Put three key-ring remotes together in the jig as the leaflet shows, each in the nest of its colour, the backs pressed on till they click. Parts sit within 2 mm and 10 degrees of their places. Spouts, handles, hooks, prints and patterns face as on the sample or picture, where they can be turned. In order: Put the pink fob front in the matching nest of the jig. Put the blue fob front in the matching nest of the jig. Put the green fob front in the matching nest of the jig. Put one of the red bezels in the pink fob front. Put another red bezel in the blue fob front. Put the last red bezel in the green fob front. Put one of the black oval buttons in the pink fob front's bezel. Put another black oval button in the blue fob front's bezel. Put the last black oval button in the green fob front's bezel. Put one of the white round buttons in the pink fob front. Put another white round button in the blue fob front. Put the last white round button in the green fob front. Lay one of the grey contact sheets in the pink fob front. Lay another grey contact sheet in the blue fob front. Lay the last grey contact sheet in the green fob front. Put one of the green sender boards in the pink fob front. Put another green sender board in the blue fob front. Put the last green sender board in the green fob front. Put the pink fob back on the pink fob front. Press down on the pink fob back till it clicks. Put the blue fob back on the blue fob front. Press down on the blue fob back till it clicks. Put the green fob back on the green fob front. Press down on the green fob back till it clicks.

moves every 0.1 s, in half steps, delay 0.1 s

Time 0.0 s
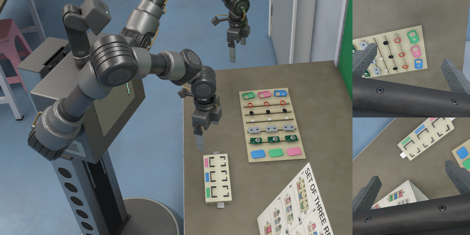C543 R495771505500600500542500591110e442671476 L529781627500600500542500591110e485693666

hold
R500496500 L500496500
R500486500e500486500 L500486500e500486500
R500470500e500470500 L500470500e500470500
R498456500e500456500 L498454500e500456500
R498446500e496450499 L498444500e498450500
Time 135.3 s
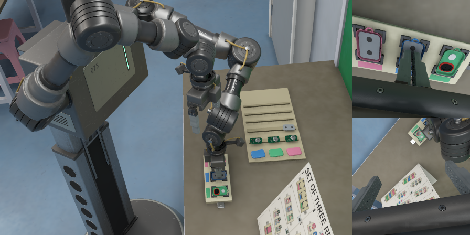C543 R495739491500600500551500586110e439639468 L501837519500600500500500400004e529741565

L500504500
hold
L498500500
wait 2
L498496498
L498494498
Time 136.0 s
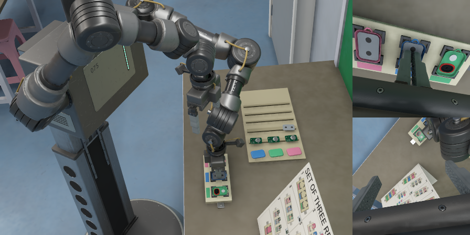C543 R495739491500600500551500586110e439639468 L501837519500600500500500400004e529742565

L498492500
L500494502500500500535
hold
hold
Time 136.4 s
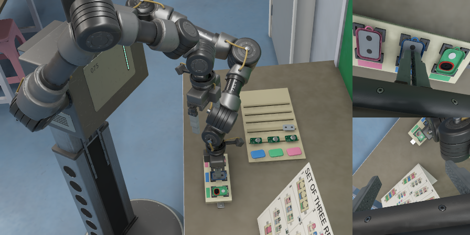C543 R495739491500600500551500586110e439639468 L500836519500600500500500400004e529741565

hold
hold
hold
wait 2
L500494500
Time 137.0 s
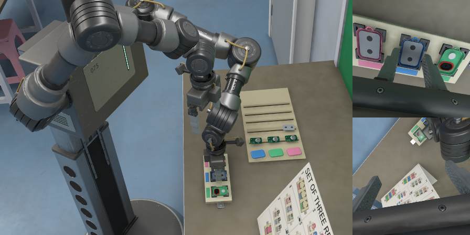C543 R495739491500600500551500586110e439639468 L500836519500600500500500400039e529741565

L502490500
L509484505
L520482517
L542482534500502500500e521472541
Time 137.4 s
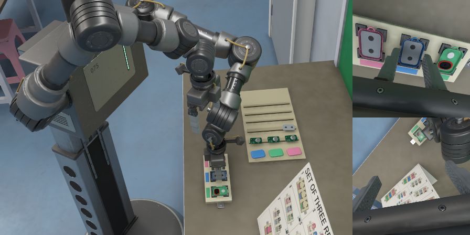C543 R495739491500600500551500586110e439639468 L501834519500600500500500400039e530740566

L562488548
L581494561500504500500
L590498570
L595498573500504500500
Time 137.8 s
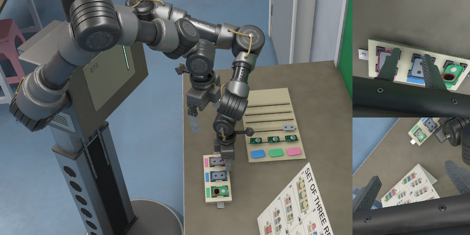C543 R495739491500600500551500586110e439639468 L512832527500600500499500400039e534735577

L591500572
L591500572500504500500
L593500573e505478567
L595500573500504500500e504474561
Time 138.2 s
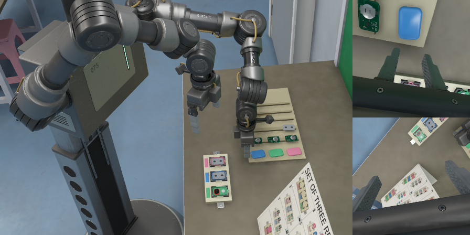C543 R495739491500600500551500586110e439639468 L530832542500600500496500400039e537731594

L594500571
L593500573500504500500
L592498570
L592498570500502498500
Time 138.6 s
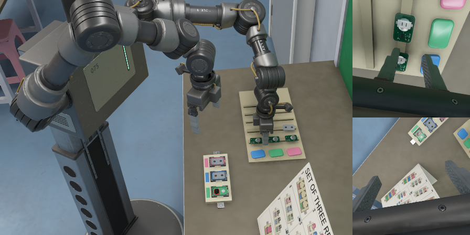C543 R495739491500600500551500586110e439639468 L549832556499600500494500400039e537727605

L584500565500502498500
L575502558500504498500
L561506546
L542508532
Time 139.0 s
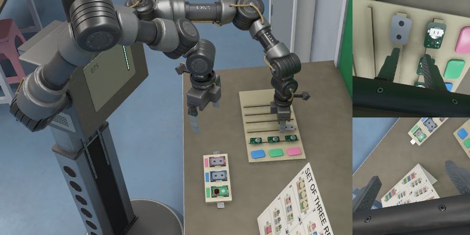C543 R495739491500600500551500586110e439639468 L566832569500600500492500400039e537726609

L525508521
L511506509
hold
L500502498
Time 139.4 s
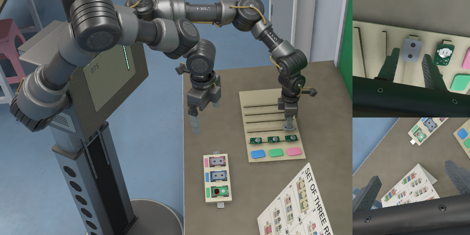C543 R495739491500600500551500586110e439639468 L573833574500600500491500400039e537727609

hold
hold
hold
L500506500
L500512500
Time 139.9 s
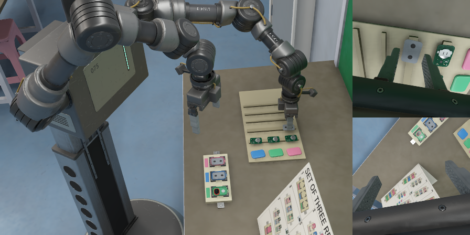C543 R495739491500600500551500586110e439639468 L573834574500600500491500400039e537728609

L498518500
L498518500
L498514502
L500508500
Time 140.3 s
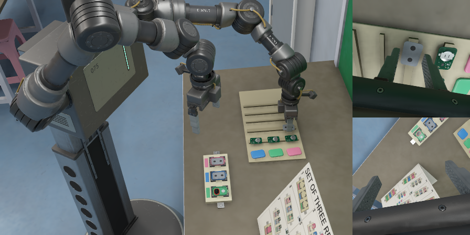C543 R495739491500600500551500586110e439639468 L573837574500600500491500400039e536730608

hold
hold
hold
L500500500500502500490
hold
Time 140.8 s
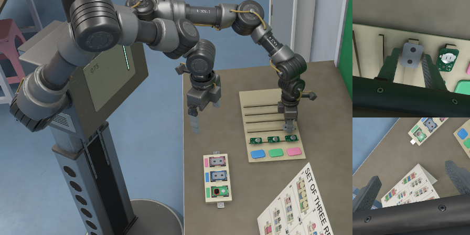C543 R495739491500600500551500586110e439639468 L573838574500600500491500400039e536731607

hold
hold
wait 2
L500492500
L498486498
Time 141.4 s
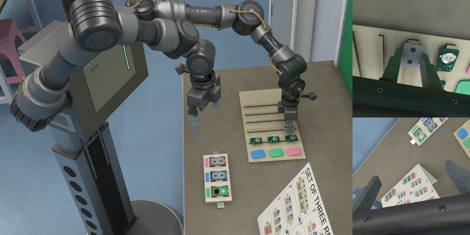C543 R495739491500600500551500586110e439639468 L573838574500600500490500400031e536731607

L491476491
L480474481500498500500
L462474463
L443482444e506486487
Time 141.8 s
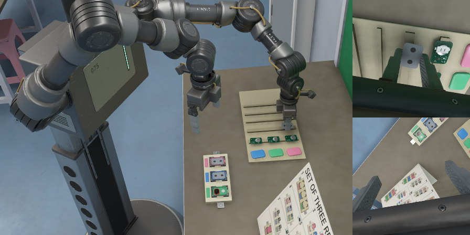C543 R495739491500600500551500586110e439639468 L570834572500600500491500400031e537728609

L429488426500498500500
L420496419500496500500
L418500417
L416500416500498502500
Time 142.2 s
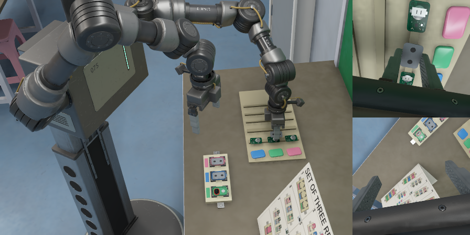C543 R495739491500600500551500586110e439639468 L556832557501600500493500400031e537727605

L416500416500496502500
L416500416
L416500414
L416500414500498500500e492514418
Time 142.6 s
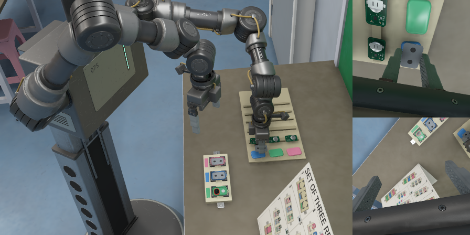C543 R495739491500600500551500586110e439639468 L540832541500600500495500400031e537730595

L414500414500496500500e489512414
L418498417
L416500416500498502500
L418500417500498500500
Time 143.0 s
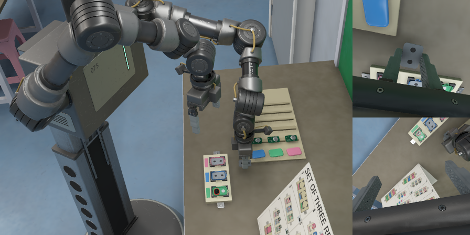C543 R495739491500600500551500586110e439639468 L523832524500600500497500400031e535733578

L418500417500496500500
L423500423
L434502433500498500500
L446504447500498500500
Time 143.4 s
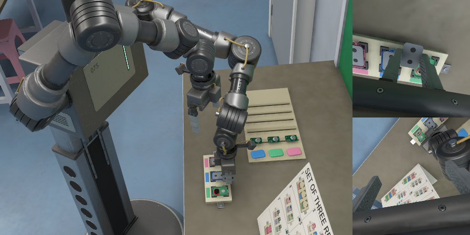C543 R495739491500600500551500586110e439639468 L508832508500600500499500400031e529737561

L462510463
L477514477
L489518491
L495516495
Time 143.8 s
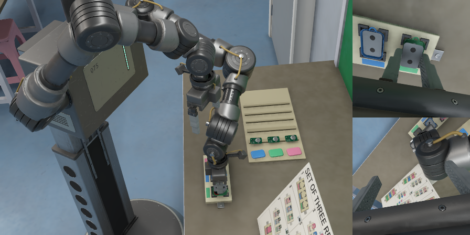C543 R495739491500600500551500586110e439639468 L501834501500600500499500400031e524739551

L498514500
L500510500
hold
hold
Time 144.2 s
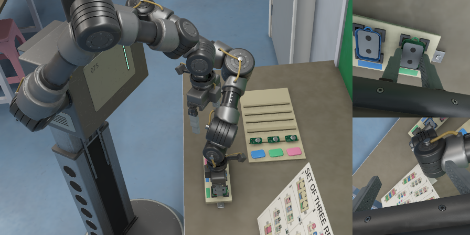C543 R495739491500600500551500586110e439639468 L500836501500600500499500400031e523741551

hold
L500500500500500500506
hold
hold
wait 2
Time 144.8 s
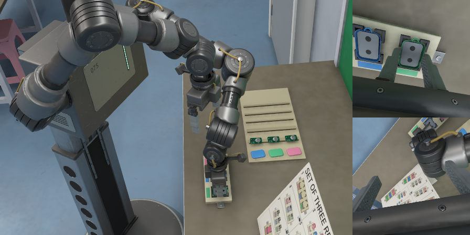C543 R495739491500600500551500586110e439639468 L501837501500600500499500400037e523741551

hold
L500494500
L500488502
L507482511e511482507
L515480522500500500503
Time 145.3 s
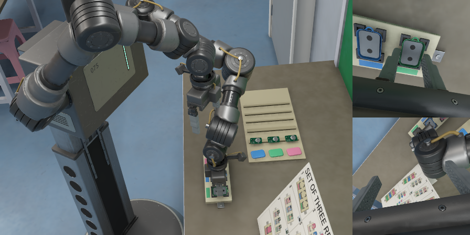C543 R495739491500600500551500586110e439639468 L501835501500600500499500400037e523741551

L530482546
L546484568
L559492588
L564496597500502500500
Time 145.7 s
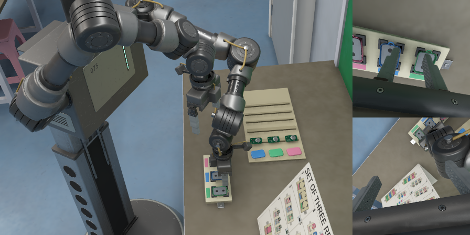C543 R495739490500600500551500586110e439639468 L507832511500600500499500400040e528737559

L565500601
L566500599500502500500
L568500600500502500500e521480606
L568500600e515476603
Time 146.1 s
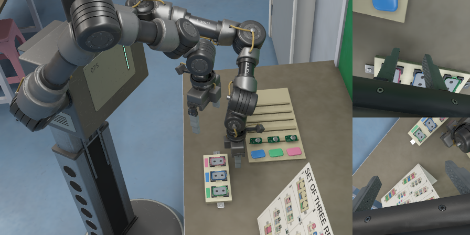C543 R495739491500600500551500586110e439639468 L520832531500600500498500400040e535735580

L566500599500502500500e509476600
L562502597
L554502582
L546504566500502500500
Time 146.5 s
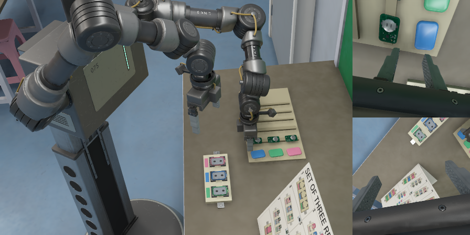C543 R495740491500600500551500586110e439639468 L533832550500600500497500400040e537730600

L530506546
L518508529
L508506513
L503504504
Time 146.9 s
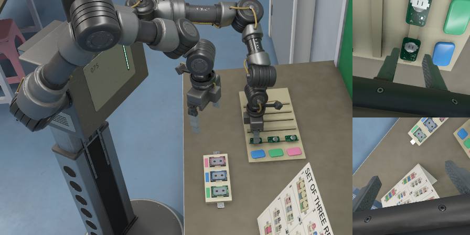C543 R495739491500600500551500586110e439639468 L539833559500600499496499400040e536729609

hold
L500502500
hold
hold
